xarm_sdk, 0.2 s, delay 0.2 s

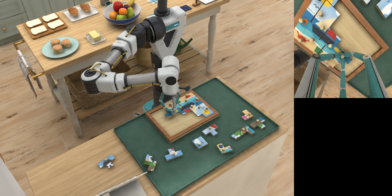R 419 -235 46, 0 0 -100, 22 -97 0, 7, tips 0 -12 198, 8 4 198, -7 4 198. Base. Camera 1322 -860 1193, -64 35 -69, 53 84 -7
arm.set_servo_cartesian([419.5, -234.8, 46.1, 179.9, -0.1, 13.0])
arm.set_gripper_position(32)
arm.move_thumb(0.0, -11.7, 197.8)
arm.move_index(8.1, 4.5, 198.0)
arm.move_middle(-7.1, 3.9, 197.7)
base.move(0.0, 0.0, 0.0)

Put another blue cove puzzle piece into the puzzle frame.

arm.set_servo_cartesian([419.7, -228.6, 38.0, 179.9, -0.2, 12.7])
arm.set_gripper_position(0)
arm.move_thumb(0.0, -2.1, 194.5)
arm.move_index(-3.2, -3.2, 193.0)
arm.move_middle(4.9, -4.6, 191.9)
base.move(0.0, 0.1, 0.0)
